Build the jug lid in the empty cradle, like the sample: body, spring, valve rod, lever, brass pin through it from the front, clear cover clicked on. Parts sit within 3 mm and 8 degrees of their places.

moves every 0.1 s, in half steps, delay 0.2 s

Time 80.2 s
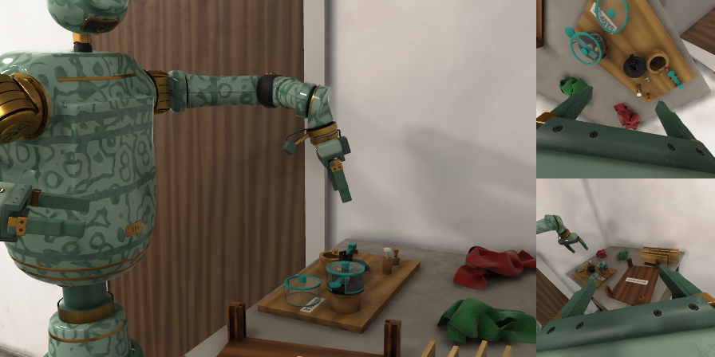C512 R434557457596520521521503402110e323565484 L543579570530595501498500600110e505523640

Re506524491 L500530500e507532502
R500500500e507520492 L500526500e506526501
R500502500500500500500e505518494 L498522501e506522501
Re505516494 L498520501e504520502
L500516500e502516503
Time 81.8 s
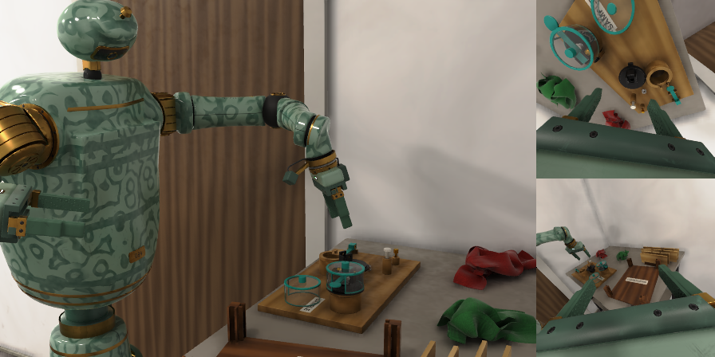C512 R434557457596520521521503402110e325575480 L542596571531595507478500598069e509537638

L502538506500474500500
L502522503500488500500
hold
L500502500
hold
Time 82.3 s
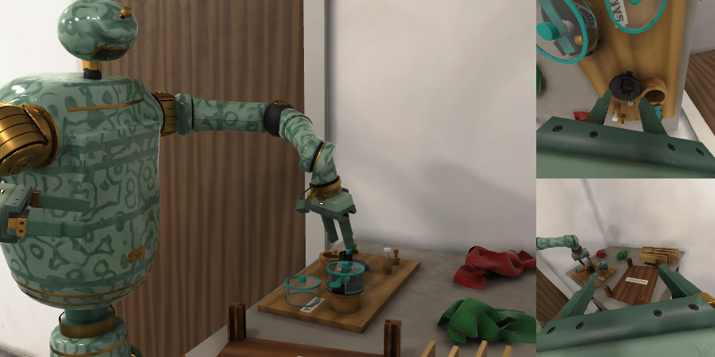C512 R434557457596520521521503402110e325575480 L543608572527595516449500586047e510541633

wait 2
L504514505
L508528507
L510536507
L509534506
L508532507
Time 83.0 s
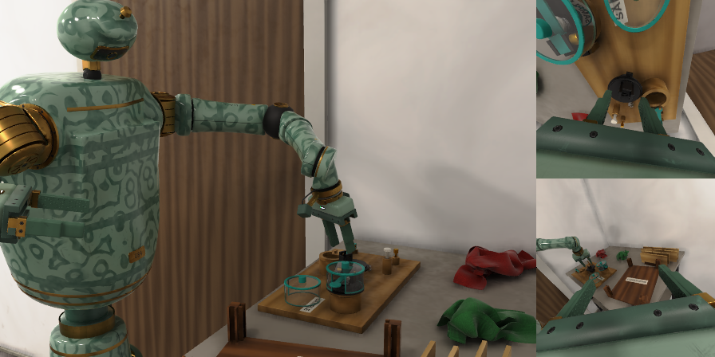C512 R434557457596520521521503402110e325575480 L543610573527595516449500586047e510543633

L508530507
L506522505
L504514502
hold
hold
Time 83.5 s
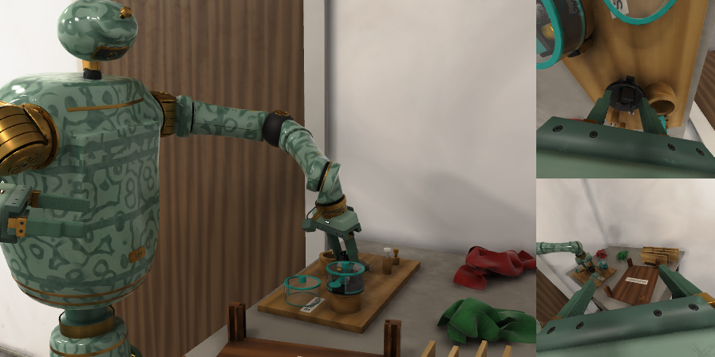C512 R434557457596520521521503402110e325575480 L546619574527595516449500586047e509548633

hold
L500500503500500500470
hold
L500500500
hold
hold
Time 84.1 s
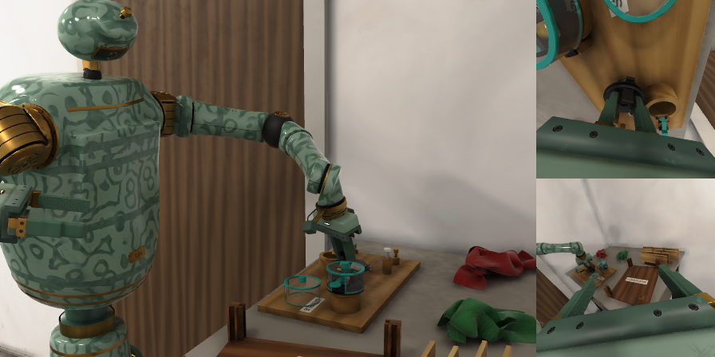C512 R434557457596520521521503402110e325575480 L546620575527595516449500586027e509548633

hold
L498478501500508500500
L498456504500518500500
L498448511499538498500
L496458518500556500500
L496468521500568500500
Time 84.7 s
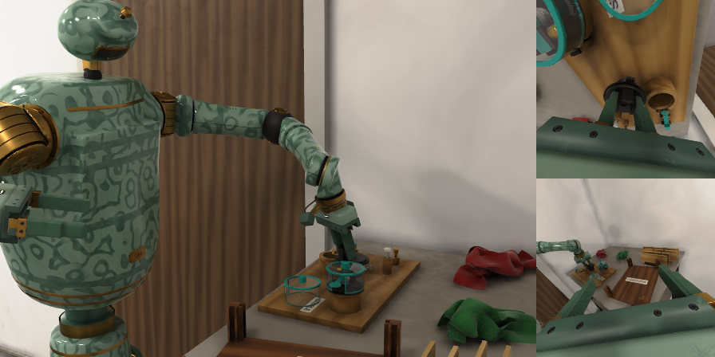C512 R434557457596520521521503402110e325575480 L546616575528595514454500589027e509546635

L497476520500572500500
L497482520500572500500
L496486521500572500500
L496488521502574499500
L496490521502574499500
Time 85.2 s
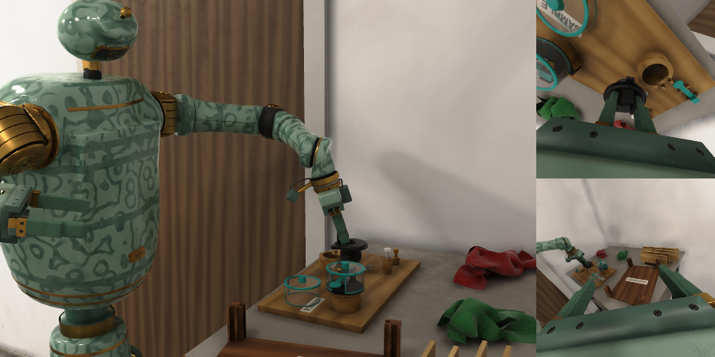C512 R434557457596520521521503402110e325575480 L545608580531595495517500599027e505545650

L496492521500572500500
L497492520499572498500
L497494520499574498500
L496496521502574499500
L496496521502572499500
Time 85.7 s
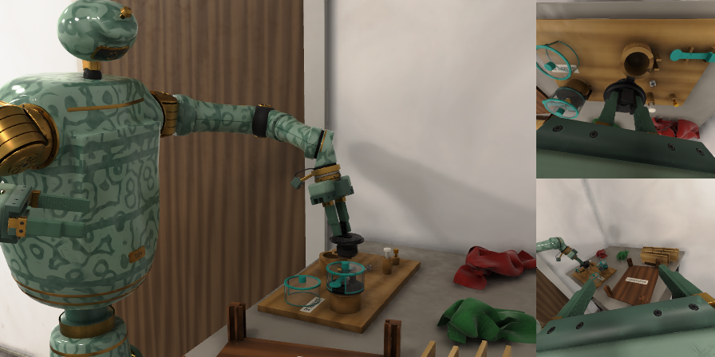C512 R434557457596520521521503402110e325575480 L544606585521595477573500568027e499546662

L496498521502572499500
L496498521500572500500
L496498521500574500500
L496502521502574499500e505500494
L496502521500572497500e507500490
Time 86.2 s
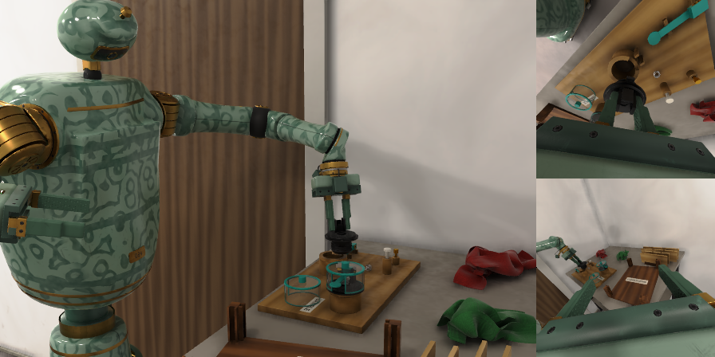C512 R434557457596520521521503402110e325575480 L543605591503595469600500510027e497547665

L496504518500564497500e509504486
L496504515500554500500e508504487
L496506511500538500500
L499504508500522500500
hold
